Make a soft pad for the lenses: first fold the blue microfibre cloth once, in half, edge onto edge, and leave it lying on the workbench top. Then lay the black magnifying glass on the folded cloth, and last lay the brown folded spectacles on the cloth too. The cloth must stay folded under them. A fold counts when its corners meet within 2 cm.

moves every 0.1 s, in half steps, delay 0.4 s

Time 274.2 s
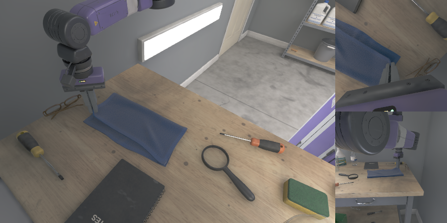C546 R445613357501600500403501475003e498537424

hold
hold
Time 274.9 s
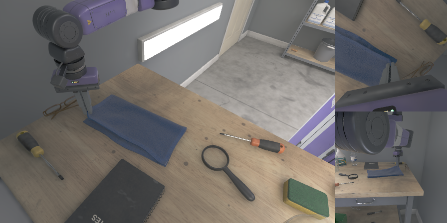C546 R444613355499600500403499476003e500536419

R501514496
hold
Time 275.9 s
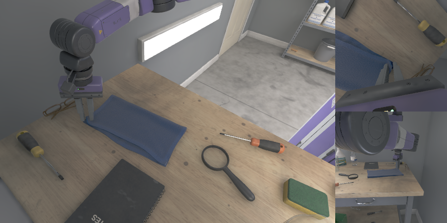C546 R441618353490599493404489476016e497540427

R496512499
R500502500
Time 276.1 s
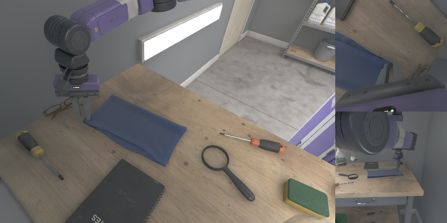C546 R438618353490599493404489476016e498539424

hold
hold
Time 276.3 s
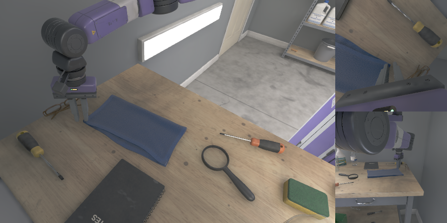C546 R437621352491599493404489476016e500540420

R505472503500496502500
R513446503500492502500
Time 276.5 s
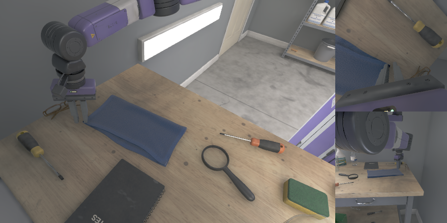C546 R437621352490599493404489476016e500540420

R534434497500490500500
R561438487502490500526e485486534
R591458474502490498500e489494523
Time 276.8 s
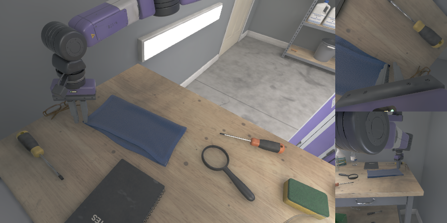C546 R437621352490599493404489475016e499540421

R611480465503492497500e498502509
R619494462503492497500e503508493
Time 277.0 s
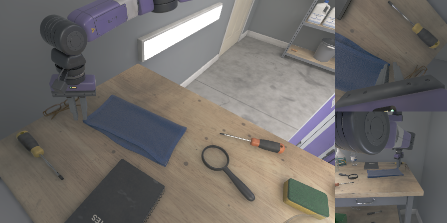C546 R439614352490599493405488472016e497536426

R620496459503492495500
R622500459503494495500
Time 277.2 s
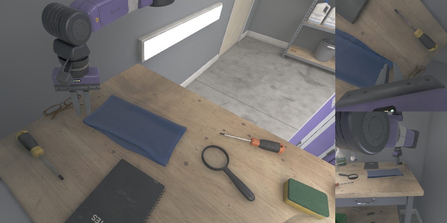C546 R449607349490599493406489468017e496536429

R622498459503494497500
R620498459503492497500
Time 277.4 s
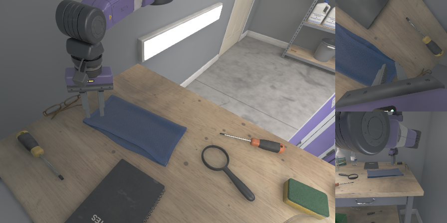C546 R459607346491599494407489465042e496536429

R620496459501492496500
R620496459501492496500
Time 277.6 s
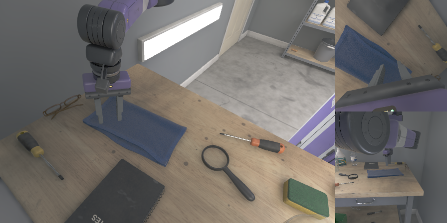C546 R471607341492600495408491463042e497537427

R619498462503492497500
R620498459503492497500
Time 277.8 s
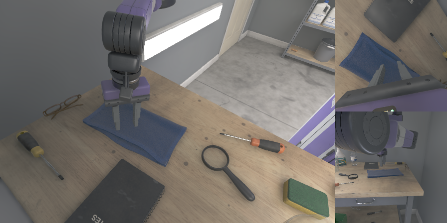C546 R484607336493600496408492460042e498537423

R620496459501492496500e538510440
R618496460501492496500
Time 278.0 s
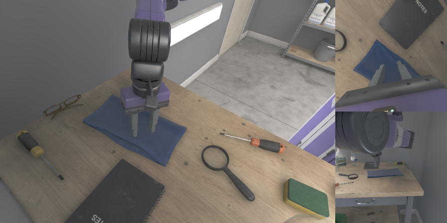C546 R497607331495600496410493458042e501537418

R618498460503494497500
R618498460503494497500
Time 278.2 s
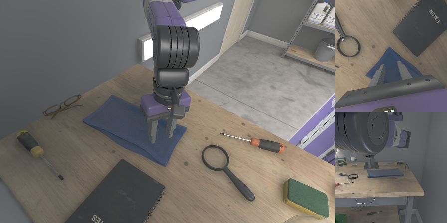C546 R510607327495600497411495455042e504537411

R615498463502492498500
R597496468500494498500
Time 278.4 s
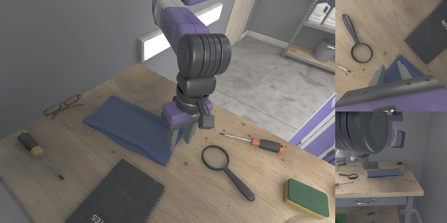C546 R523607322497600498412496452042e508539405

R574496475500496498500
R542498487
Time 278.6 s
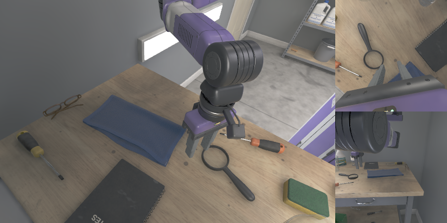C546 R536607317498600499413498450042e514538397

R516498497500498498500
hold
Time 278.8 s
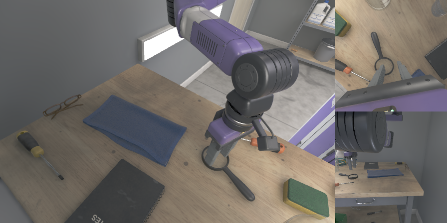C546 R550607312499600500415499447042e520538392

hold
R500526502
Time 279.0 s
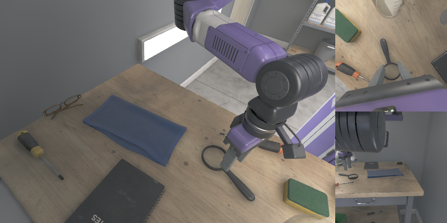C546 R555607310499600500416499447042e523538389

R501554504500498500500
R501566504
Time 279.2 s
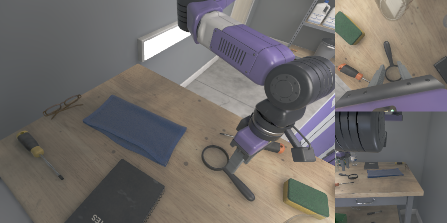C546 R555607310500600500416500446042e523538389

R500558502e509538504
R502542502
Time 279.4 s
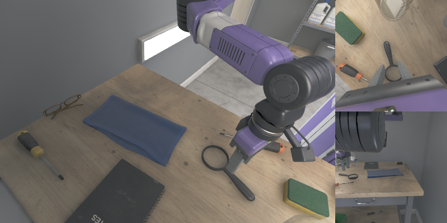C546 R555609310500600500416500446042e523539389

R502522502
R500508502
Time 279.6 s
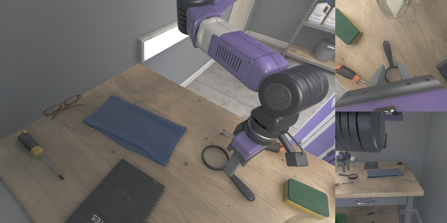C546 R555615310500600500416500445042e524543389

hold
hold
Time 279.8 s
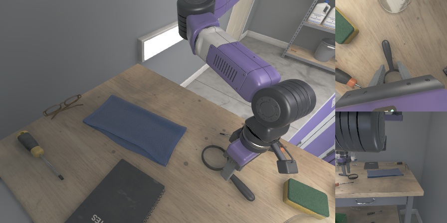C546 R555622310500600500416500445042e525546389

hold
R502496502500500500460
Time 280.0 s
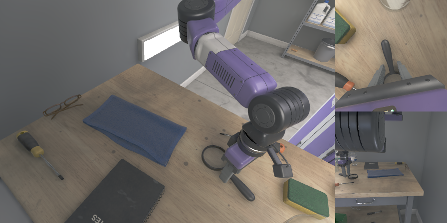C546 R555623310500600500416500445042e525547390

R502496502500500500460
R502498502500500500460
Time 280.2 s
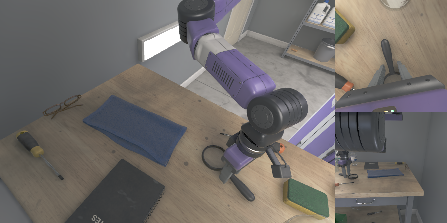C546 R555623310500600500416500445042e525547390

R500498502500500500466
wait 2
R502488500
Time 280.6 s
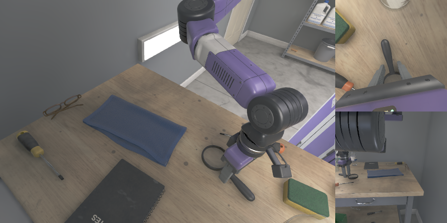C546 R555623310500600500416500445018e525547390

R502472500
R502456502
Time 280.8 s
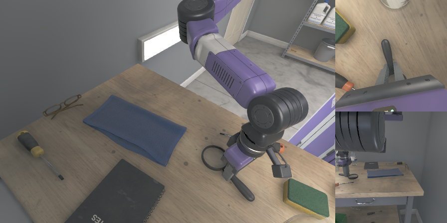C546 R555623310500600500416500445018e525547390

R500446502
R500450502
R502464502
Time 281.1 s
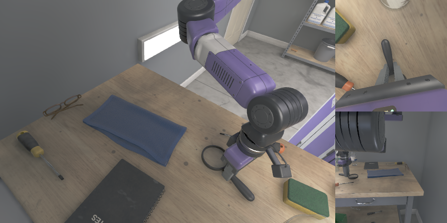C546 R555621310500600500416500445018e524546389

R502480502
hold
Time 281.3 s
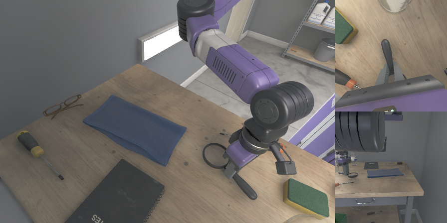C546 R555617310500600500416500445018e523543389

hold
hold
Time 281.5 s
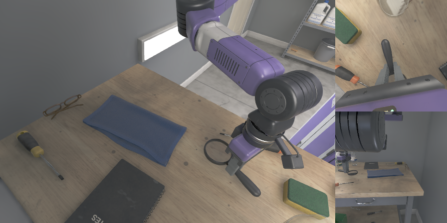C546 R555612310500600500416500445018e523541389

hold
R480496513
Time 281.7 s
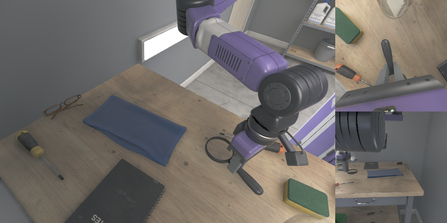C546 R555611310500600500416500445018e523540389

R456494524500498500500
R428494536500496500500
R411494544
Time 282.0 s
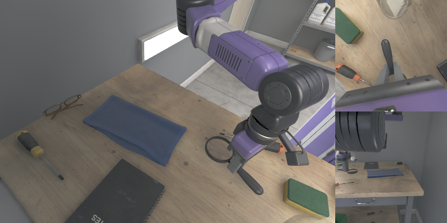C546 R555611310500600500416500445018e523540389

R398492549500496500500
R395492552e449502564
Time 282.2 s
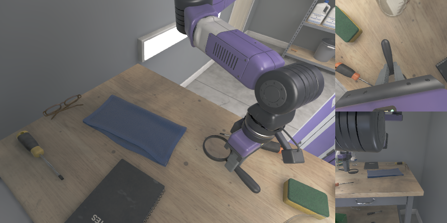C546 R548610313500600500417500444018e520540392

R393492554502496502500e453500568
R393492554502494502500e459500566
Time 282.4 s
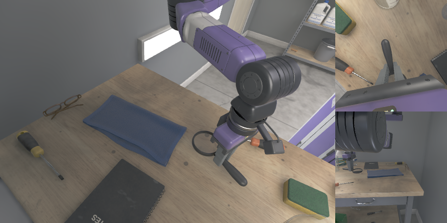C546 R538610319500600500418500443018e514540398

R393492552500494500500e463494563
R395494552500496500500
